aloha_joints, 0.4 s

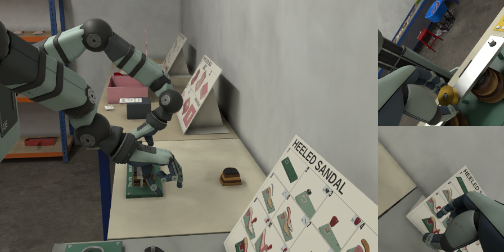R joints 145 43 27 132 34 39 -22, 509 -233 161, 33 -1 -95, 95 0 33, 20, tips 12 17 104, 13 62 105, 5 36 62, -9 34 56. L joints 120 -11 -10 77 -46 -75 -145, 451 158 74, 1 0 -100, 99 -11 1, 25, tips 14 -19 104, 20 -59 106, 5 -55 104, -8 -36 47. Torso joints 688. Base. Camera 452 -1028 553, 12 94 -31, 99 -12 1
[2.089, -0.191, -0.171, 1.349, -0.804, -1.317, -2.526, 0.31, 0.014, -0.019, 0.104, 0.020, -0.059, 0.106, 0.005, -0.055, 0.104, -0.008, -0.036, 0.047, 2.528, 0.752, 0.463, 2.310, 0.593, 0.672, -0.378, 0.25, 0.012, 0.017, 0.104, 0.013, 0.062, 0.105, 0.005, 0.036, 0.062, -0.009, 0.034, 0.056, 0.688, 0.000, 0.000, 0.000]

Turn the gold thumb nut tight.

[2.091, -0.196, -0.178, 1.349, -0.807, -1.317, -2.533, 0.32, 0.014, -0.018, 0.104, 0.020, -0.060, 0.106, 0.005, -0.056, 0.104, -0.008, -0.035, 0.047, 2.528, 0.750, 0.464, 2.310, 0.594, 0.672, -0.377, 0.25, 0.012, 0.017, 0.105, 0.012, 0.062, 0.105, 0.005, 0.036, 0.062, -0.009, 0.034, 0.056, 0.688, 0.000, 0.000, 0.000]
